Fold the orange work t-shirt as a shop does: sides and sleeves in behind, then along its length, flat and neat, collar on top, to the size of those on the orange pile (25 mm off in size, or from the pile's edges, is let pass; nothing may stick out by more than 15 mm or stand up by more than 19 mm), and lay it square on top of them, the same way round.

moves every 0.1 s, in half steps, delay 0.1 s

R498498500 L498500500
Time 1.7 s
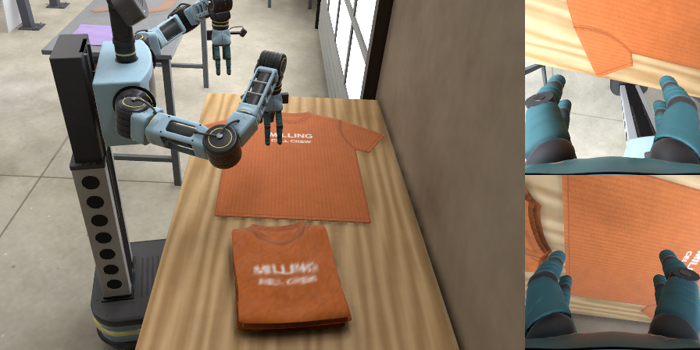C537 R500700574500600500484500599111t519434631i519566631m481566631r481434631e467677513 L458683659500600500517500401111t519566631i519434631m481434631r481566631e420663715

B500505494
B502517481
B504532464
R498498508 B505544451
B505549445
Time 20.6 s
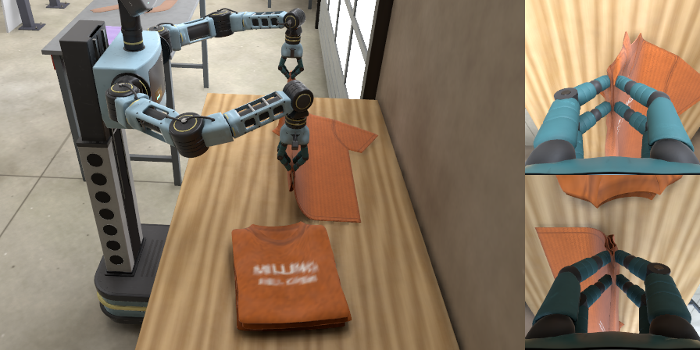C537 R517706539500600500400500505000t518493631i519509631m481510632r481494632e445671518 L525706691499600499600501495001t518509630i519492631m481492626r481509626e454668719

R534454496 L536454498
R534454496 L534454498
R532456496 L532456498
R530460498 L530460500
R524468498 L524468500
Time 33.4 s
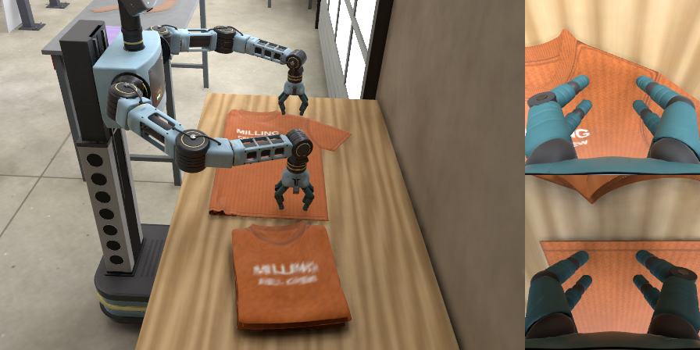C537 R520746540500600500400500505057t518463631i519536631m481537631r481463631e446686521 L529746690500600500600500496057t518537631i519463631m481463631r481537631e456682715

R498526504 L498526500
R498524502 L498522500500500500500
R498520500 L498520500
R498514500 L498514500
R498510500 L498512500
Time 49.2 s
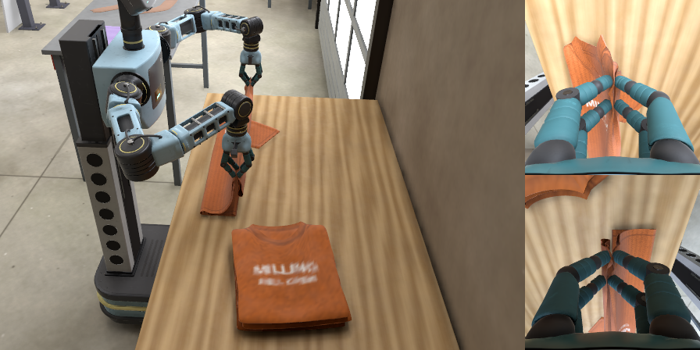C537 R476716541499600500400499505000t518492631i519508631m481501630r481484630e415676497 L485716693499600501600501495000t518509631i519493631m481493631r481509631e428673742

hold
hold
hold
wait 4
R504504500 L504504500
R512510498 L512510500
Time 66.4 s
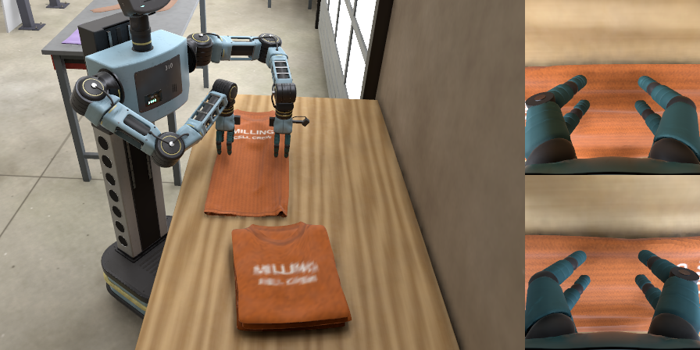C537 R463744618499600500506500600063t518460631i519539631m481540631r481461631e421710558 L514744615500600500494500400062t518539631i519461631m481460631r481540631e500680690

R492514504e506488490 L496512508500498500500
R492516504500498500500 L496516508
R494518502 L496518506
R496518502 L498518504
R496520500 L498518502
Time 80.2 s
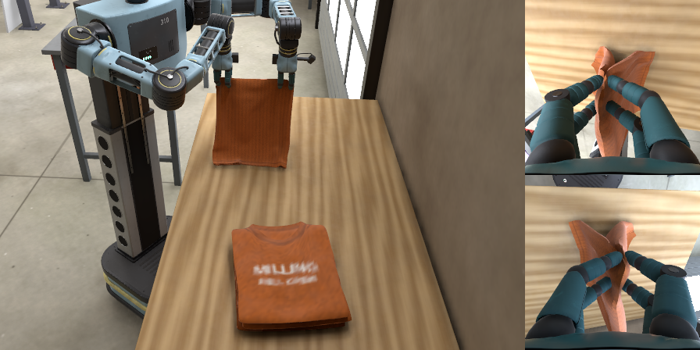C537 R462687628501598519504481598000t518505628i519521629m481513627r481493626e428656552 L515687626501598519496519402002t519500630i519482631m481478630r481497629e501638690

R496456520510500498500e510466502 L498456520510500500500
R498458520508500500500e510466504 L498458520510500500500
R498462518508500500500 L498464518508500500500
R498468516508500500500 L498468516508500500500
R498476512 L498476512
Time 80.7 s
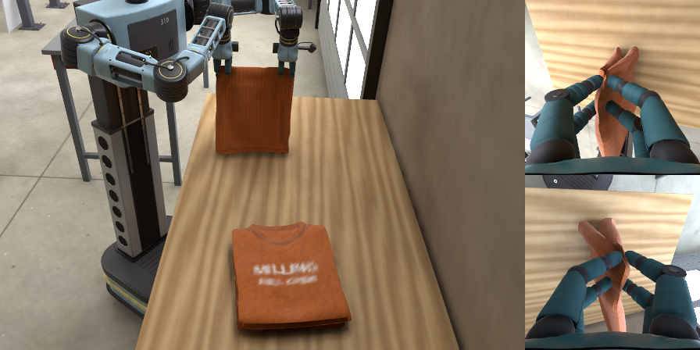C537 R462678633501597526504474597000t518505628i519521629m481513628r481493626e430649553 L515678630501597525496525403002t519500630i519482631m481477630r481497629e501635690

R498482510e504484502 L498482510e502488500
R496488506e502484498 L498488506
L496492502502500500500
L496496500
R496498500502502500500
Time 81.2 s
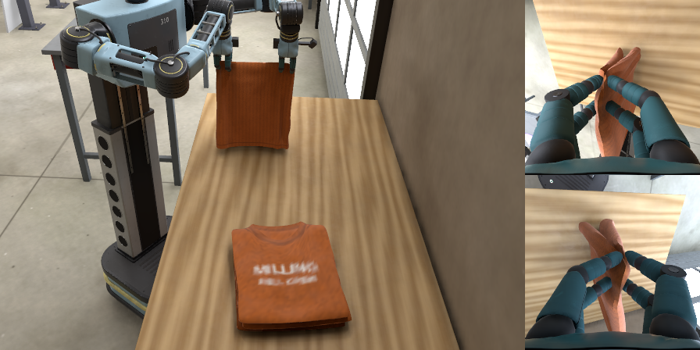C537 R462676634501596527504473596000t518505628i519521629m481513628r481493626e431647553 L515676631501596527496527404002t519500630i519482631m481477630r481497629e501633691

hold
hold
R498500500500500498500
hold
hold
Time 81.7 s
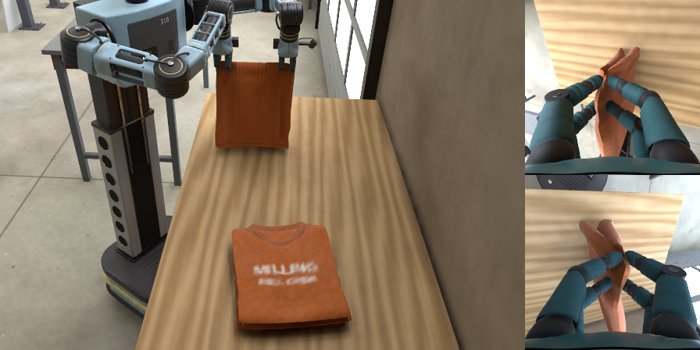C537 R462676634501596528505472596000t518505628i519521629m481513628r481493626e430647553 L515676631501596527496527404002t519500630i519482631m481477630r481497629e501633691

R496498498
hold
hold
hold
hold
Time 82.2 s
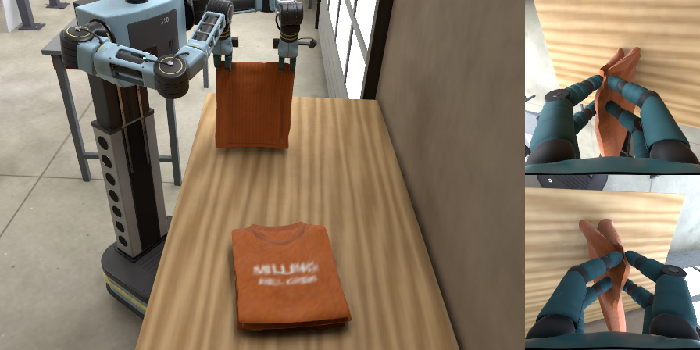C537 R462676634502596528504472596000t518505628i519521629m481513628r481493626e430647553 L515676631501596527496527404002t519500630i519482631m481477630r481497629e501633691

hold
B501499500
hold
B502498500
B502498501
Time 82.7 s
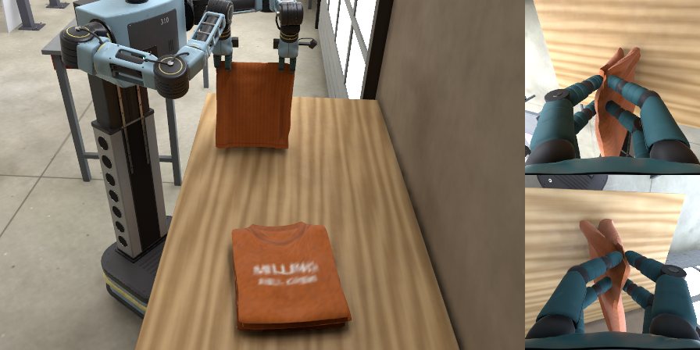C537 R462676633502596528504472596000t518505628i519521629m481513628r481493626e430647552 L515676631501596527496527404002t519500630i519482631m481477630r481497629e501633690

B503497501
B503497501
B503496501
B504496501
B504496500
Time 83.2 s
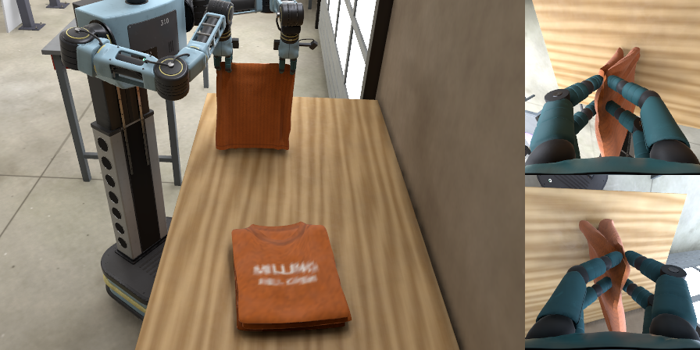C537 R462676631501596527504472596000t518505628i519521629m481513628r481493626e431647550 L516676629500596527497527404002t519500630i519482631m481477630r481497629e501633689

B505495501
B505495501
B506494501
B506494501
B506493502
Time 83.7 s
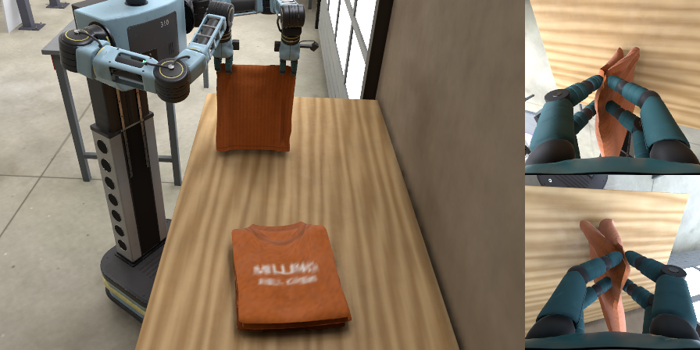C537 R463676628501596527504472596000t518505628i519521629m481513628r481493626e432647547 L516676626500596527497527404002t519500630i519482631m481477630r481497629e501633685

B506493502
B507493502
B508493501
B508492501
B508491502
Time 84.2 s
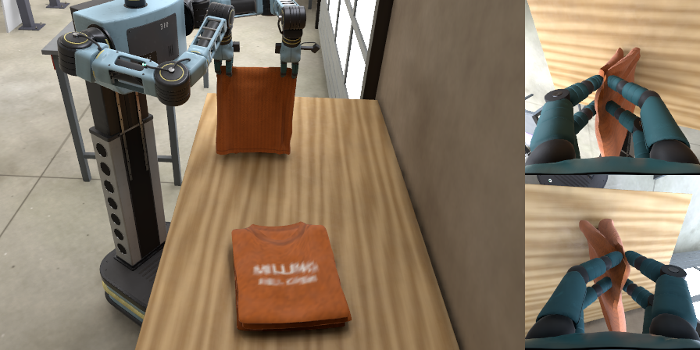C537 R463676623501596527503472596000t518505628i519521629m481513628r481493626e433647542 L517676621500596527497527404002t519500630i519482631m481477630r481497629e501633681

B509491502
B509491502
B509491502
B509490502
B510490502
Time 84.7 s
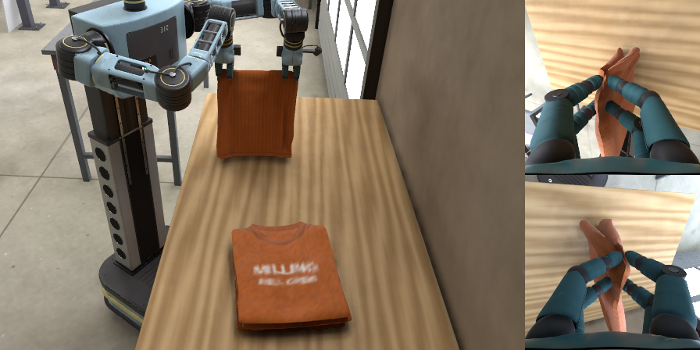C537 R464676617501596528502472596000t518505628i519521629m481513628r481493626e434647536 L518676615500596527498527404002t519500630i519482631m481477630r481497629e502633675

Rt500523482 B510490502
B510489503
B511489503
B511489502
B511489502
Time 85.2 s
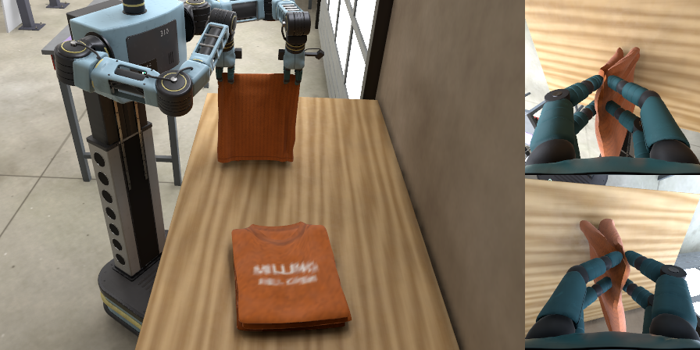C537 R465676610501596528502472596000t518505628i519521629m481513628r481493626e436647528 L518676609500596527499527404002t519500630i519482631m481477630r481497629e502633668

B511488503
B512488503
B512488502
B512488502
B512488503
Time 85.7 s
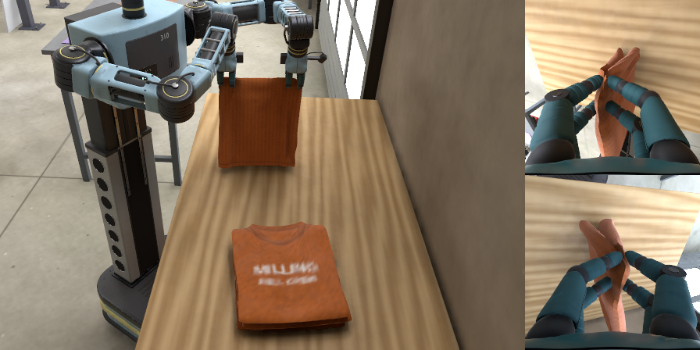C537 R466676602501596528501472596000t518505628i519521629m481513628r481493626e438647520 L520676601500596527500527404002t519500630i519482631m481477630r481497629e503633661

B512487503
B512487503
B512487503
B512488503
B513487503
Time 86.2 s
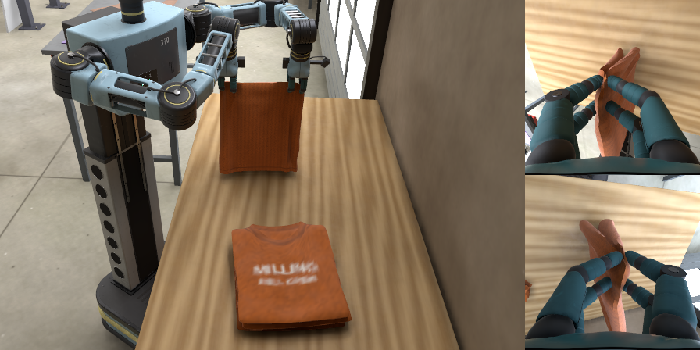C537 R467676593500596528500472596000t518505628i519521629m481513628r481493626e440647512 L521676593499596527501527404002t519500630i519482631m481477630r481497629e504633653

B513487502
B513487502
B512487503
B513487503
B513487503
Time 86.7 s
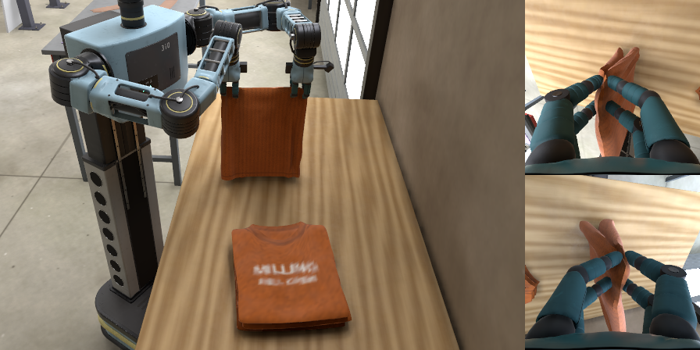C537 R469676584500596528499472596000t518505628i519521629m481513628r481493626e442647503 L523676585499596527502527404002t519500630i519482631m481477630r481497629e505633644

B513487503
B512487503
B512487503
B512487503
B513488503
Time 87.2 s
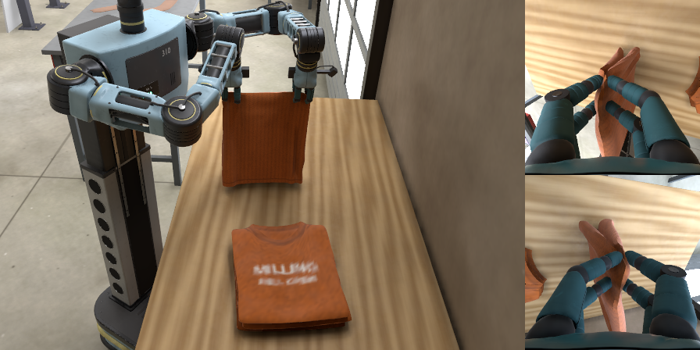C537 R471676576500596528498472596000t518505628i519521629m481513628r481493626e445647494 L524676577499596527503527404002t519500630i519482631m481477630r481497629e505633636

B513488502
B512488502
B512487503
B512488503
B511488503
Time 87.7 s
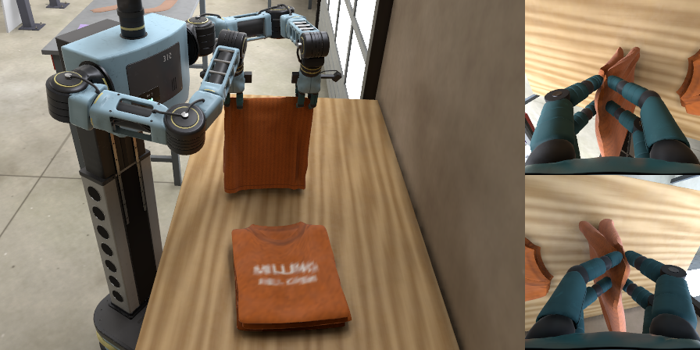C537 R473676568499596528497472596000t518505628i519521629m481513628r481493626e447647485 L526676569498596527504527404002t519500630i519482631m481477630r481497629e507633628

B511488502
B511488502
B511489502
B511489503
B511489503
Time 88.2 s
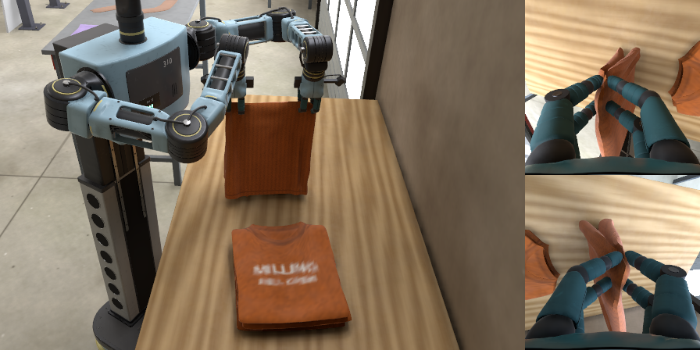C537 R474676560499596528496472596000t518505628i519521629m481513628r481493626e450647477 L527676562498596527505527404002t519500630i519482631m481477630r481497629e508633620

B511489502
B510490502
B509490502
B509490502
B509491502
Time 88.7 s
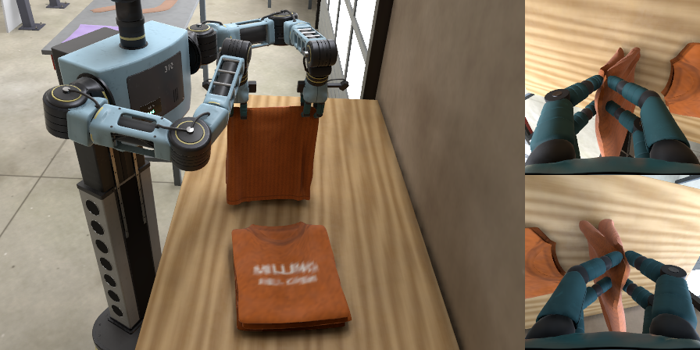C537 R475676553499596528495472596000t518505628i519521629m481513628r481493626e452647470 L529676556498596527505527404002t519500630i519482631m481477630r481497629e509633614

B509491502
B509491502
B509491502
B508492502
B507493502
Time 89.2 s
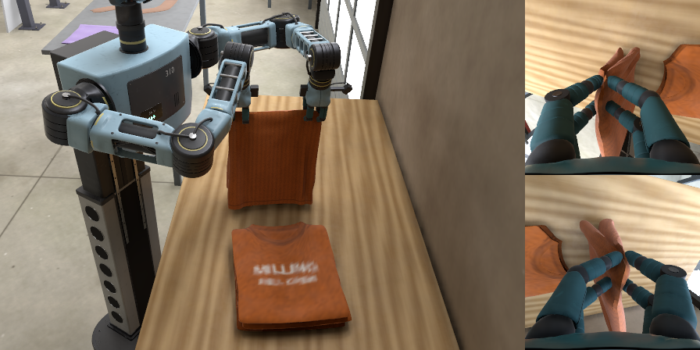C537 R477676546499596528494472596000t519505628i519521629m481513628r481493626e454647462 L530676549498596527506527404002t519500630i519482631m481477630r481497629e510633607

B507493501
B507493501
B506493501
B506494502
B505495502
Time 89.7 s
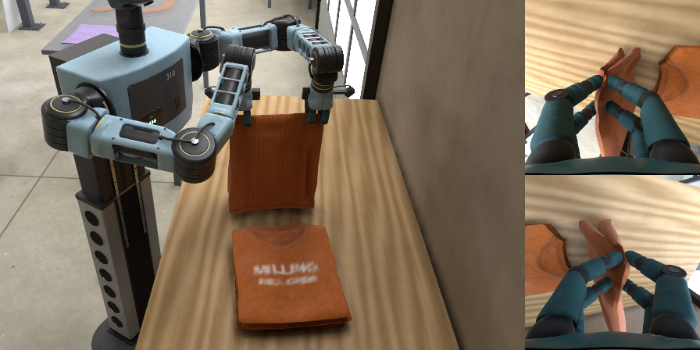C537 R478676542499596528494472596000t519505628i519521629m481513628r481493626e455647459 L531676546498596527506527404002t519500630i519482631m481477630r481497629e510633603

B505495501
B505495501
B504495501
B503496501
B503497500
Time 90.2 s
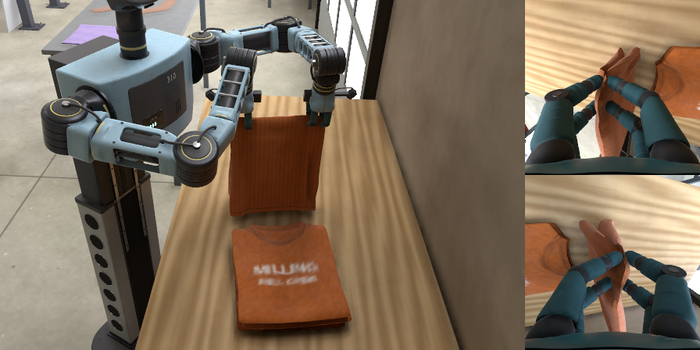C537 R479676539498596528494472596000t519505628i519521629m481513628r481493626e457647455 L532676543497596527507527404002t519500630i519482631m481477630r481497629e511633600

B503497500
B503497501
hold
B502499500
hold
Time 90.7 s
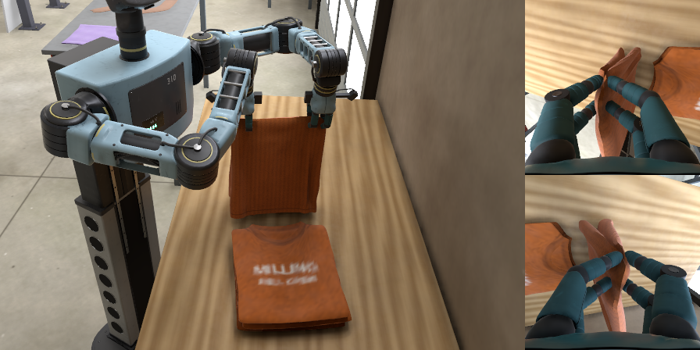C537 R479676537498596528493472596000t519505628i519521629m481513628r481493626e457647453 L532676541497596527507527404002t519500630i519482631m481477630r481497629e511633598

B501499500
hold
hold
hold
hold
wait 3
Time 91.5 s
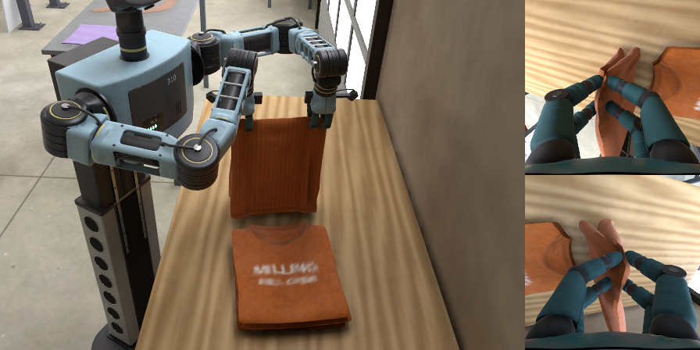C537 R479676537498596528493472596000t519505628i519521629m481513628r481493626e457647453 L533676541497596527507527404002t519500630i519482631m481477630r481497629e511633598

hold
B501499500
B501498500
B502497500
B503496500
B504494500
B504493500
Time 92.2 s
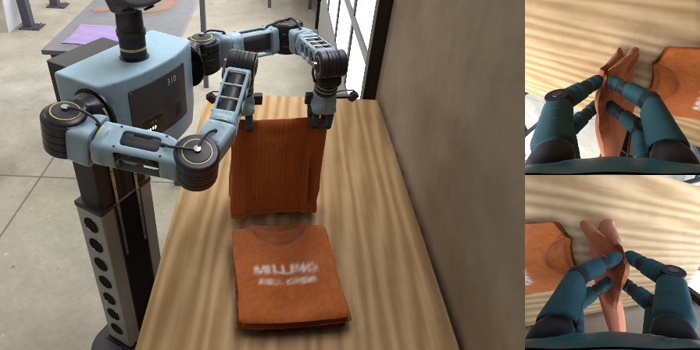C537 R479676536498596527493472596000t519505628i519521629m481513628r481493626e457647451 L533676539497596527507527404002t519500630i519482631m481477630r481497629e511633596

B505492500
B506492501
B507491501
B507490500
B507488500
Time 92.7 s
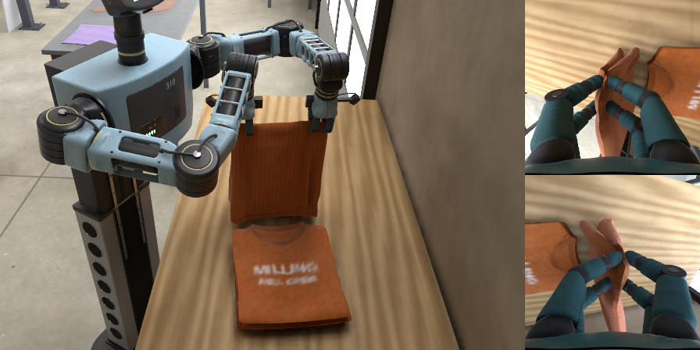C537 R479676531498596528493472596000t519505628i519521629m481513628r481493626e458647446 L533676535497596527507527404002t519500630i519482631m481477630r481497629e512633592

B508488500
B509487501
B509487501
B509487500
B509486500
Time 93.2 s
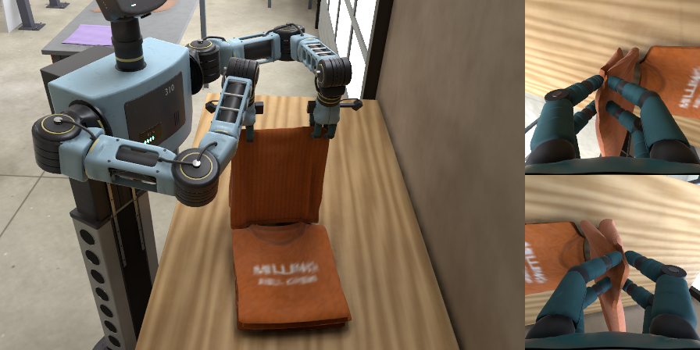C537 R480676523498596528493472596000t519505628i519521629m481513628r481493626e458647439 L533676527497596527507527404002t519500630i519482631m481477630r481497628e512633584

B510486501
B510486501
B510486500
B509485500
B509486500
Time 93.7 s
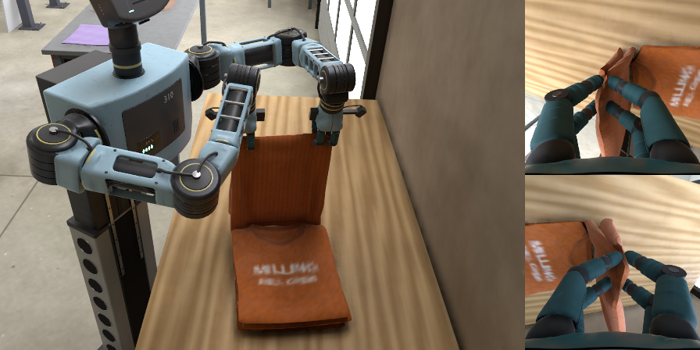C537 R481676514498596528493472596000t519505628i519521629m481513628r481493626e459647430 L534676518497596527508527404002t519500630i519482631m481477630r481497628e512633575

B509486501
B509487501
B509487501
B509487500
B508488500
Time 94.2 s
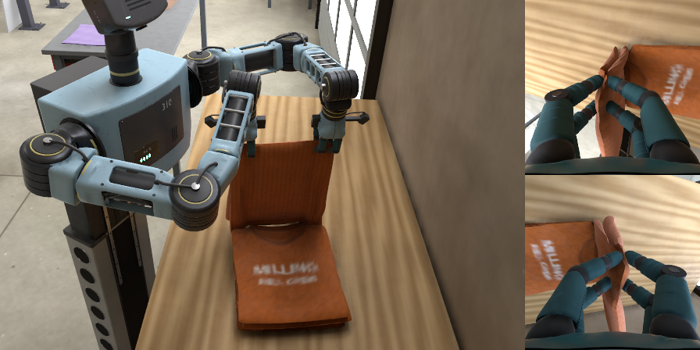C537 R481676506498596528493472596000t519505628i519521629m481513628r481493626e460647421 L534676510497596527508527404002t519500630i519482631m481477630r481497628e513633567

B507489500
B507490500
B507490500
B506491501
B505492501
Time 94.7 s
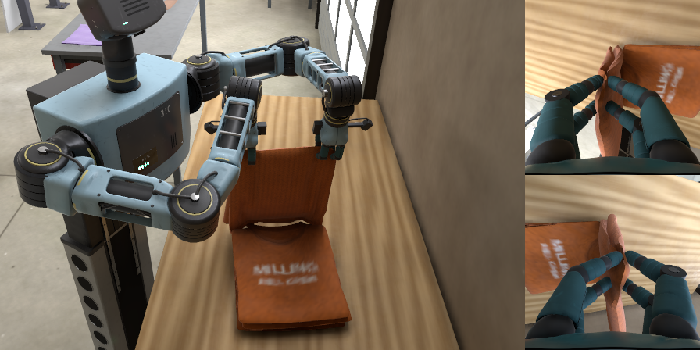C537 R481676499498596527493472596000t519505628i519521629m481513628r481493626e460647414 L535676503497596527508527404002t519500630i519482631m481477630r481497628e513633560

B504494500
B504495500
B503496500
B502496500
hold
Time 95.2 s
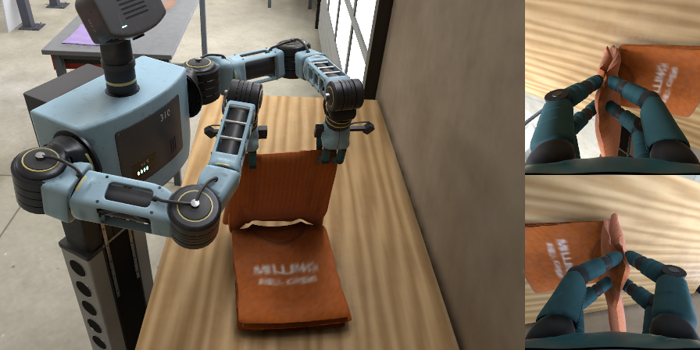C537 R482676495498596528493472596000t519505628i519521629m481513628r481493626e461647410 L535676499497596527508527404002t519500630i519482631m481477630r481497628e513633556

hold
hold
hold
hold
hold
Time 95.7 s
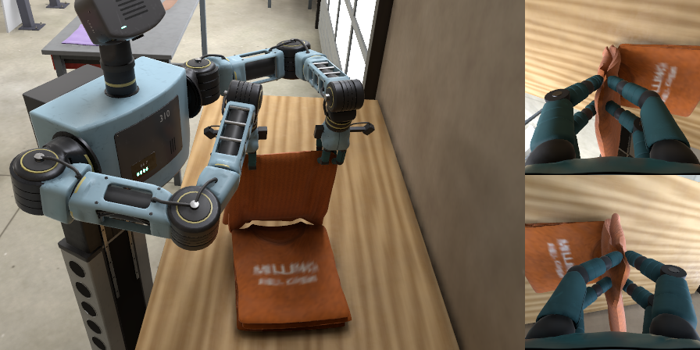C537 R481676494498596527493472596000t519505628i519521629m481513628r481493626e460647410 L535676498497596527508527404002t519500630i519482631m481477630r481497628e513633555

hold
hold
hold
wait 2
R498504498 L498504496
R500512494 L500510494
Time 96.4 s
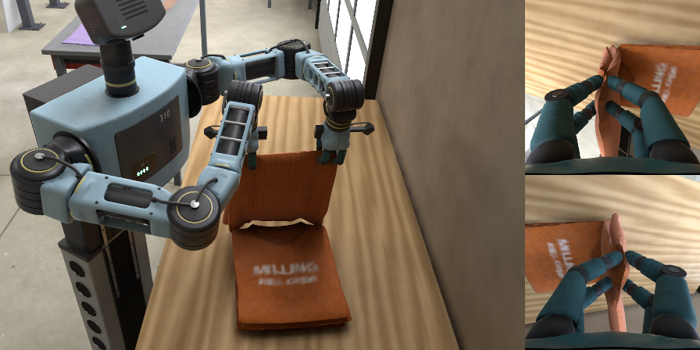C537 R481676494498596527493472596000t519505628i519521629m481513628r481493626e460647410 L535676498497596527508527404002t519500630i519482631m481477630r481497628e513633555

R502522490 L502520488
R504530486 L504526484
R504538482 L506534476
R504542478502500500500 L506538472
R504544472 L504542466502502500500
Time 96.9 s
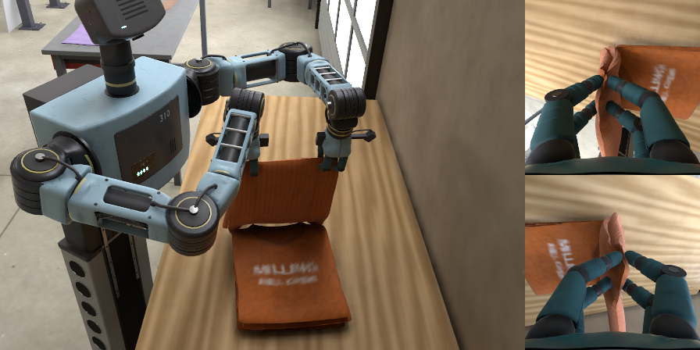C537 R483681492498596527493472596000t519505628i519521629m481513628r481493626e460649408 L536680496497596527508528404002t519500630i519482631m481477630r481497628e514634553

R504546464 L502542462
R502544460 L501542458
R501542456 L501540456
R501540454502502500500 L501540454500500498500
R501540452 L499538454
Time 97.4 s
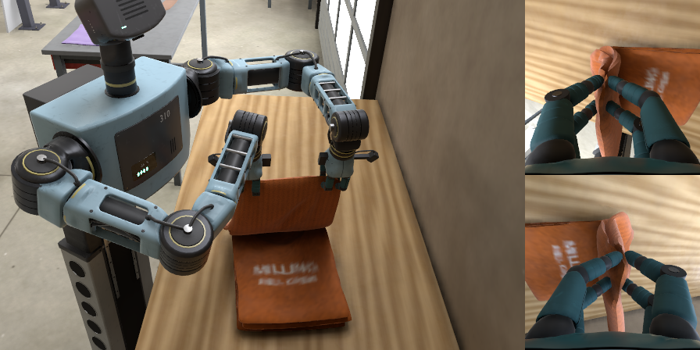C537 R484690485498596529493471596000t519505628i519521629m481513628r481493626e457654400 L537689488497596529507529404002t519500630i519482631m481477630r481497628e517637546

R501540452 L499538454502502498500
R501540452 L501538454
R501540454 L501538454
R501540454500500500500 L501540454
R501540454 L501540456
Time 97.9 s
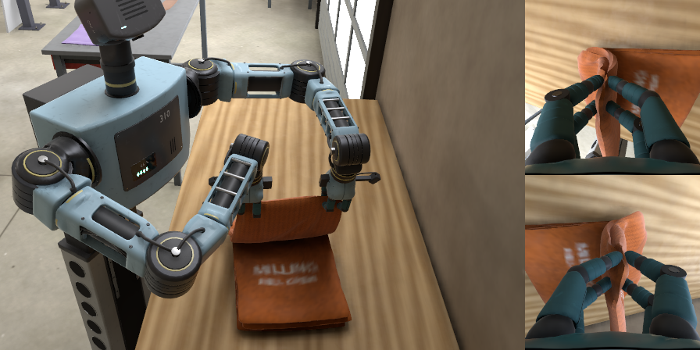C537 R485699476498595530494470595000t519505628i519521629m481513628r481493626e452658392 L538698479497595530506530405002t519500630i519482631m481477630r481497628e520641536

R501540454 L501540456
R499540456 L501538456500500498500r500466467
R501538456502500500500 L501536456
R500534460 L498532460
R500528464 L498528466500502500500
